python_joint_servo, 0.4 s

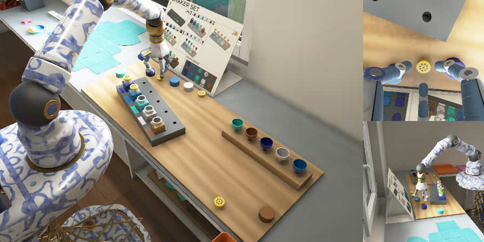R joints -24 56 -3 72 3 51 -47, 595 217 56, 0 0 -100, 39 92 1, 47, tips 0 -32 146, 27 15 147, -27 16 147. Torso joints 505. Base. Camera -40 -661 798, 47 55 -69, 75 -66 -2
arm.servo_j([-0.414, 0.984, -0.051, 1.264, 0.057, 0.889, -0.816])
arm.gripper.move(0.047)
arm.move_thumb(0.000, -0.032, 0.146)
arm.move_index(0.027, 0.015, 0.147)
arm.move_middle(-0.027, 0.016, 0.147)
torso.move(0.505)
base.move(0.000, 0.000, 0.000)

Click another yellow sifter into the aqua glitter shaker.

arm.servo_j([-0.424, 1.029, -0.066, 1.260, 0.079, 0.848, -0.828])
arm.move_index(0.027, 0.016, 0.147)
arm.move_middle(-0.028, 0.016, 0.146)
